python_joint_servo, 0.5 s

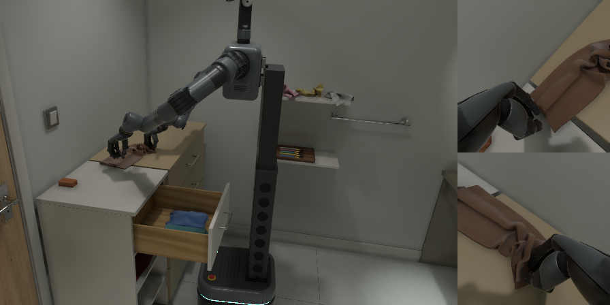R joints 46 32 -91 88 10 -69 112, 529 -49 972, 0 0 -100, 96 -28 0, 9, tips 17 34 124, 25 59 125, 6 59 124, -14 59 121. L joints 43 56 -76 90 35 -33 50, 608 203 1027, -3 1 -100, -94 33 3, 9, tips 17 -34 124, 25 -59 125, 6 -59 125, -14 -60 121. Torso joints 945. Base. Camera -30 1776 1735, 6 -92 -38, -99 -9 5
right.servo_j([0.796, 0.552, -1.594, 1.537, 0.178, -1.211, 1.954])
right.gripper.move(0.009)
right.move_thumb(0.017, 0.034, 0.124)
right.move_index(0.025, 0.059, 0.125)
right.move_middle(0.006, 0.059, 0.124)
right.move_ring(-0.014, 0.059, 0.121)
left.servo_j([0.751, 0.975, -1.328, 1.577, 0.611, -0.572, 0.870])
left.gripper.move(0.009)
left.move_thumb(0.017, -0.034, 0.124)
left.move_index(0.025, -0.059, 0.125)
left.move_middle(0.006, -0.059, 0.125)
left.move_ring(-0.014, -0.060, 0.121)
torso.move(0.945)
base.move(0.000, 0.000, 0.000)

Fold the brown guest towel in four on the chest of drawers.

right.servo_j([0.798, 0.754, -1.646, 1.630, 0.095, -0.934, 1.788])
right.move_index(0.024, 0.059, 0.125)
right.move_middle(0.006, 0.060, 0.125)
right.move_ring(-0.013, 0.059, 0.121)
left.servo_j([0.753, 0.973, -1.329, 1.575, 0.612, -0.574, 0.869])
left.move_middle(0.006, -0.058, 0.125)
left.move_ring(-0.014, -0.059, 0.121)
